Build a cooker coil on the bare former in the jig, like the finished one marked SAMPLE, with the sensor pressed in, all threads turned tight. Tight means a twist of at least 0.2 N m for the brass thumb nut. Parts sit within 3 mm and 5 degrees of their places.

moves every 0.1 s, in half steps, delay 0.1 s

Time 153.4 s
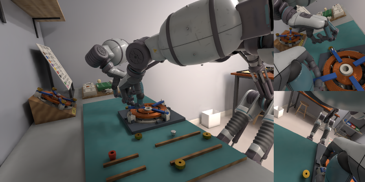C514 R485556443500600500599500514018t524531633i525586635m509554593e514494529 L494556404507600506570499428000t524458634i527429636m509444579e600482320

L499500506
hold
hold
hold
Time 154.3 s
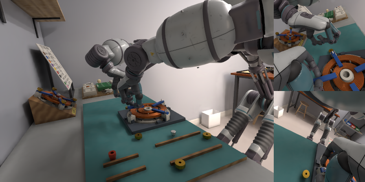C514 R485556443500600500599500514018t524531633i525586635m509554593e514494529 L494558405513598512571500430000t524458634i527429636m509444579e599487320

L498522500
L500520500e494506503
L500520500
L500518500
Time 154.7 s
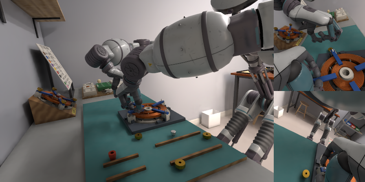C514 R485556443500600500599500514018t524531633i525586635m509554593e514494529 L494563405516598516572500430000t524458634i527429636m509444579e598489320

hold
L500504500
hold
hold
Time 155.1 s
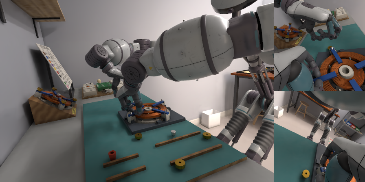C514 R485556443500600500599500514018t524531633i525586635m509554593e514494529 L494565405515598515572500430000t524458634i527429636m509444579e598490320

R499516506
R498536514
R498560525
R496572527e501532520
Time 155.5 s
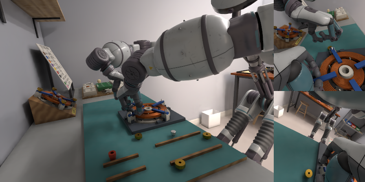C514 R485563446500600500599500514018t524531633i525586635m509554593e514498531 L494565405515598515572500430000t524458634i527429636m509444579e598490320

R499570518e502526514
R499554506
R500536500
R500526500
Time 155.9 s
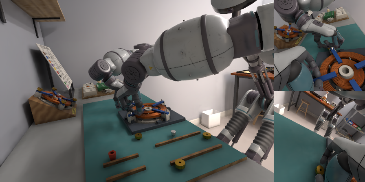C514 R485575448500600500599500514018t524531633i525586635m509554593e514503532 L494565405515598515572500430000t524458634i527429636m509444579e598490320

R500512500
hold
Rt500499500i500500501
hold
Rt500502500i500499501 Lt502493497i501507497
R502500498t500505500i500496501 Lt500498499i500502499
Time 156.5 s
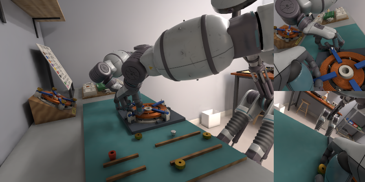C514 R485576448500600500599500514018t524531633i525585635m509554593e514504532 L494565405515598515572500430000t524458634i527429636m509444579e598490320

R502496498 Lt500501500i500499500
Ri500495500
Ri501495500 L500498500t500502500i500499500
Rt500501500i500495500 L500482498500498500500i500498500
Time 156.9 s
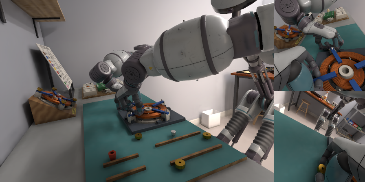C514 R485575448500600500599500514011t524536633i526580635m509554593e514504532 L494565405516598515572500430002t524459634i527429636m509444579e598490320

Rt500498500i500499500 L502464489500496500500t500503500i499495500m500501503
Rt501501499i501498499m500500499 L517458457498486502500t500506500i499492500m500500507e542470475
Rt501505497i501496497m500500496 L536466421496476503500t500509501i499490499m500502509e576462459
Rt501507497i501493497 L547480393493466505500t500510501i499490499m500501509e597460451
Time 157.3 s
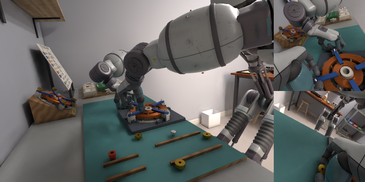C514 R485575448500600500599500514010t524536633i527578635m509554592e514503532 L497558396513598515578500438011t524465634i526421636m509445585e607484315

R504496497t501505498i501494497m500500496 L552494386493460505500t500505500m500500507e608468452
R500480498500496500500m500500496 L550496384491456506500i499497500e609470458
R500464498500486500500m500500496 L550502386488452504500e602472467
R501448496500462500500t500505499i501495499m500500496e498462474 L548500389488452504500m500500501e597478474
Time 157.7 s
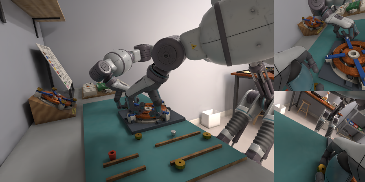C514 R485572448500600500598500518009t525536632i527577634m509554586e514502532 L507557372505599512594500465019t524470634i525414635m509446592e629478306

R505442495500440500500t500504499i500496499m500500496e499428456 L550500388488452502500t500500499e593506474
R509444490502426500500i500495499m500500496e503402445 L550498386488452500500m500500501e589522475
R512448486502420502500t500505498i500494498m500500496 L547500383488454500500
R521458478502418502500t500506498i501493497 L546500387488460500500
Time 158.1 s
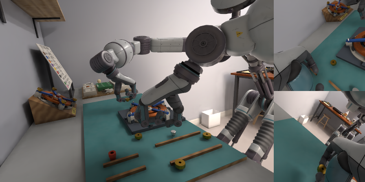C514 R486560446500600499578500562009t524536633i526577635m509554581e514486523 L517557348500600506600500499019t524469633i525414635m509446593e648481301

R526468475502420500500t500507498i501492497m500501498e514414451 L542500398488468498500
R529480469502428500500m500501498e519398444 L532498422491478497500
R529486469502440502500t501508498i501492497e515432459 L523498443496486499500
R524498476500460500500e503490479 L511502470
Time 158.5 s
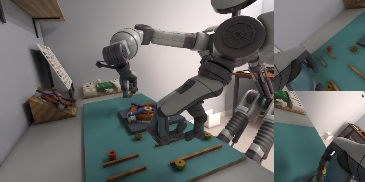C514 R492555440500600500537500593009t523536633i526576635m509555579e516472514 L524556331500600501599500517019t524469633i525414635m509446593e659484299

R514500486500480500500e499508492
R503502495500492500500e498510498 L496500503498500498500
R502500498t501507497i501493497
Rt501505498i501496498
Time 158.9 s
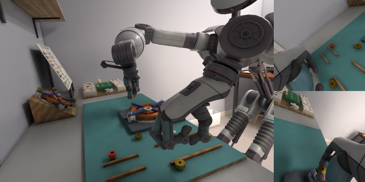C514 R494555438500600500528500596009t524537633i526576635m509555578e516473513 L524557330500600500598500517019t524469633i525414635m509446593e659484299

Rt501504499i501496499
Rm500500501
hold
R498502502
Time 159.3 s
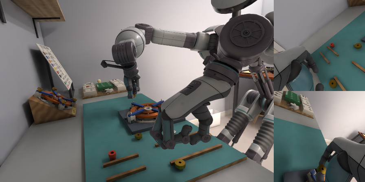C514 R494555437500600500528500596009t524536633i527577636m509555579e516473513 L525557329500600500598500517019t524469633i525414635m509446593e659484299

R498502502
hold
hold
R498510498504500497500e494532499
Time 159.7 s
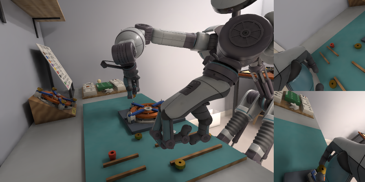C514 R494556438500600500528500596009t524536633i527577636m509555579e516473513 L525557329500600500598500517019t524469633i525414635m509446593e659484299

R496518499505500495500e489554498
R496524501i500495498e491546493
R496516501502500500500i500496498
R500514500
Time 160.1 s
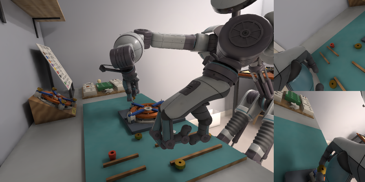C514 R493560438503600503528497596010t524536633i526577636m509555579e515481512 L524557329500600500598500517019t524469633i525414635m509446593e659484299

R502510500
hold
hold
hold
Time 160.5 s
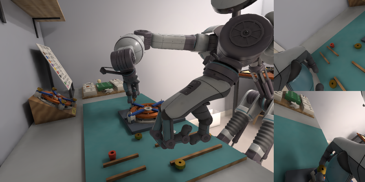C514 R493561438502600503528497596010t524536633i526577636m509555579e515482512 L525557329500600500598500517019t524469633i525414635m509446593e659484299

hold
hold
hold
hold
